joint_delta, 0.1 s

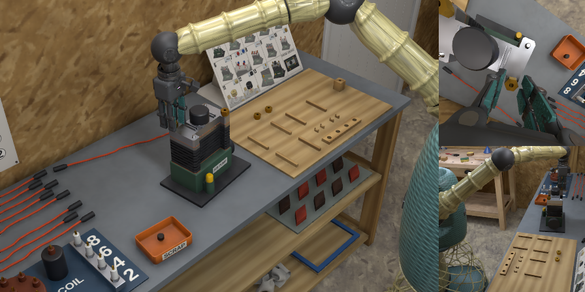R joints 127 1 49 66 -39 -78 48, 858 104 241, 0 0 -100, 8 100 0, 34. Torso joints 504. Camera 92 1217 1197, 38 -69 -62, -88 -48 -1

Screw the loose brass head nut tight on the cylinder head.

R476519551501445480248500
